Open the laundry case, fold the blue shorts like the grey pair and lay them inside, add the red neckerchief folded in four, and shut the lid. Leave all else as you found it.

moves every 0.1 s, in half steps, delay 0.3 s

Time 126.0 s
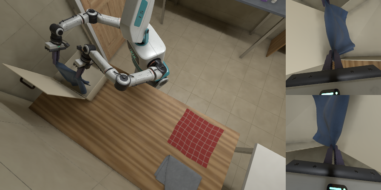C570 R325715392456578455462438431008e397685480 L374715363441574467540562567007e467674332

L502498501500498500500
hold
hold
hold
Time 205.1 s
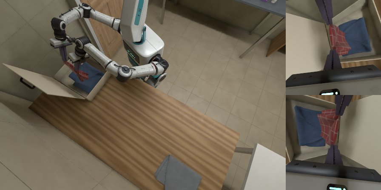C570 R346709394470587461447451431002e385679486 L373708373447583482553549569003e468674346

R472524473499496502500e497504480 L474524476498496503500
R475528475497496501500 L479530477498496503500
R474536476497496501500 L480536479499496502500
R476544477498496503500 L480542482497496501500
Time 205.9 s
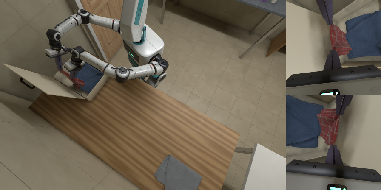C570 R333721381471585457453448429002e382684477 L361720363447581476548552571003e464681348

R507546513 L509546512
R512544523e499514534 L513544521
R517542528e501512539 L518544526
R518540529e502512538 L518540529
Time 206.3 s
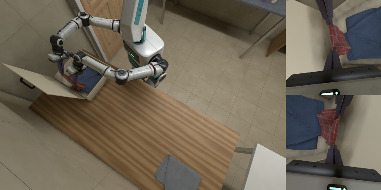C570 R331731380471585456454447429002e381689477 L359731361447581475547553571003e463686346

R518540529 L517538528
R518538529 L518538529
R518538529 L519538531
R520536530 L519536531
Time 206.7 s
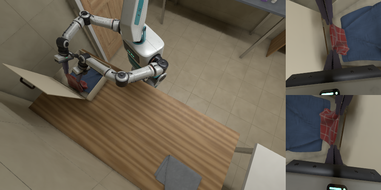C570 R335741385470585456454447429002e381692485 L363740367446580475546553571003e463689344

R519536531501498498500 L519536531
R520536534 L519534531
R519534531 L521534532
R519534531 L521536532
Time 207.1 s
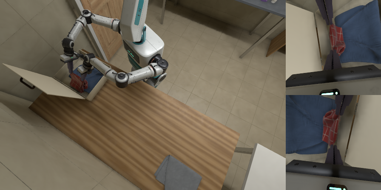C570 R339749391470585456454447429002e382695493 L367748373446581475546553571003e463692344

R519534531 L520536530
R519534531 L519534531
R520532530 L517532530
R518530529 L517530528
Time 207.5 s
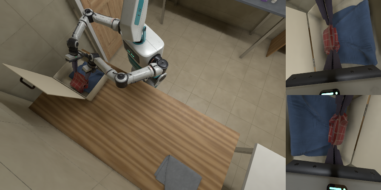C570 R343757398471585456454447429002e384699500 L371756380446580475546553571003e462695345

R514526524 L515526522
R513522519 L514520520
R510518515 L511516518
R509512512 L507512513
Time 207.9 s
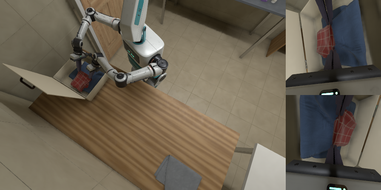C570 R347764405471585456454447429002e387702507 L376763386446581475547553571003e460698347

R504508509 L505510507
R503504504
hold
hold
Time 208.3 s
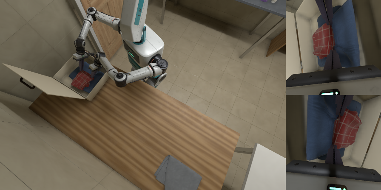C570 R350768408471585456454447429002e388703510 L378767390446581475547553571003e459699348

hold
R500500500500500500510 L500500500500498500510
hold
L499500502500500500500
hold
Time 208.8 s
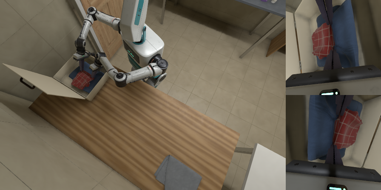C570 R350768409471585456454448428002e389703511 L378767390447581475547553571003e459700348

R499500502500500500509 L502500501500500500509
L502500501
hold
hold
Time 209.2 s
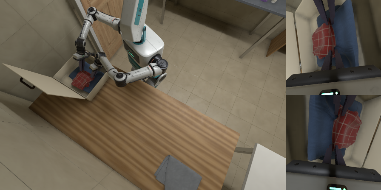C570 R350768409471585456454448428012e389703511 L378767390447581474546553571013e459700349

R503500504501502498500 L503500504503500499500
R506500510506502497500 L506500510507500495500
R510498515513500493500 L510500515514500492500
R513500519518498489500e493486484 L513500519518500489500
R513498521519500487500e492484482 L513498521518500489500
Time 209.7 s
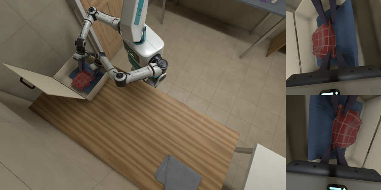C570 R350768410472586457453449428021e389703511 L379767391447581476547552572022e459700348

R514496524519500487500e493482480 L514496524519502487500
R514486520518500489500e493482480 L512486523518502489500
R510472515517500491500e493484480 L508472514515500490500
R503456506513500493500 L504454505511498492500
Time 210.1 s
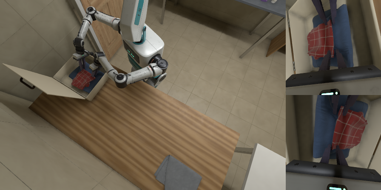C570 R353768413478592466450460423021e387701508 L381767394453587484550540577022e460701347

R497440498510500494500 L499440497510500494500
R493430487507500495496 L492430489506500497496
R490430481 L487430481
R487442479500500500494 L486442480500500500494
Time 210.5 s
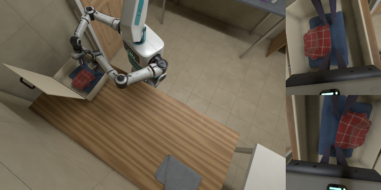C570 R355762416485596477448472419021e386697504 L383761398460592495552528581022e461700345

R487458481 L489458482
R491476488 L493476487
L497490494
hold
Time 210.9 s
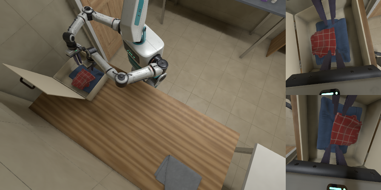C570 R353748413487597480447476419015e384692497 L381747394462592498553524581016e462694345

R500500500
hold
hold
hold
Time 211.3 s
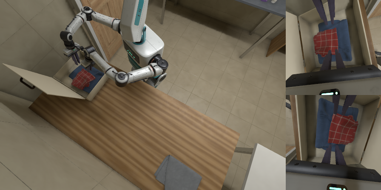C570 R352744411487597480447476419015e384691496 L380744393461592497553524581016e462692345

L506498485503502502500
L515496465508502507505
L523496442514504512500
L531496428517504514509
L537496422519504515500
L537496422520506518504
